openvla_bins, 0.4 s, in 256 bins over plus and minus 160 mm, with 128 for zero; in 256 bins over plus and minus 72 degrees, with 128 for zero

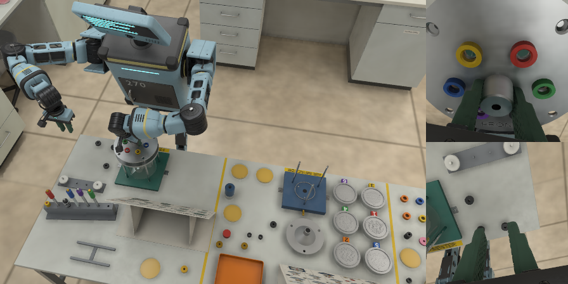R -639 -57 1563, 1 58 81, -98 -17 13, 26. L -351 -1 1616, 13 35 93, -90 -35 26, 33. Base. Camera 1539, 0 -59 -81

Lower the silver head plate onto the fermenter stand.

128 128 128 128 128 128 61 128 137 140 128 128 128 0 128 128 128
